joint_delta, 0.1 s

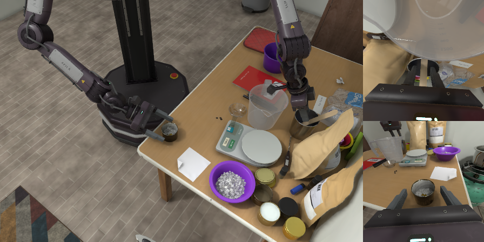R joints 30 26 -75 73 -4 10 -144, 498 77 40, 42 82 -38, 89 -46 0, 88. L joints 81 57 -113 60 -49 -16 -21, 564 584 109, 24 42 -87, -89 47 -2, 35. Torso joints 540. Camera 1148 33 918, -61 10 -79, 16 99 0

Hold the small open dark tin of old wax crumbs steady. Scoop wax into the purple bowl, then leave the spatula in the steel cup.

R495562509588493475513500 L552537500574450474517500 T502
